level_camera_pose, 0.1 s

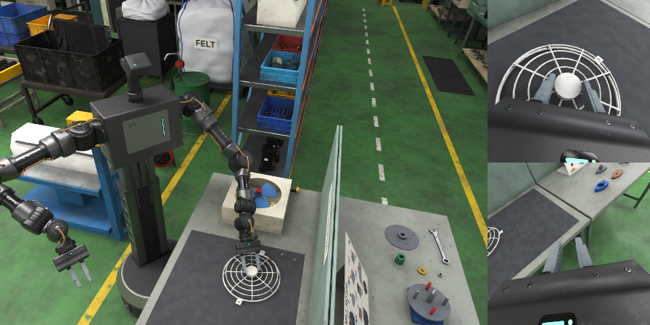R -526 1125 768, 55 57 -61, -74 0 -67, 26. L 90 1323 986, 19 57 -80, -97 0 -23, 50. Base. Camera 1363, 2 60 80, 100 -4 0
R368781442555557439426500433026 L523831496519557420403500477050 B500500500

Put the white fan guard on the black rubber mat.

L523832497519557420403500477040
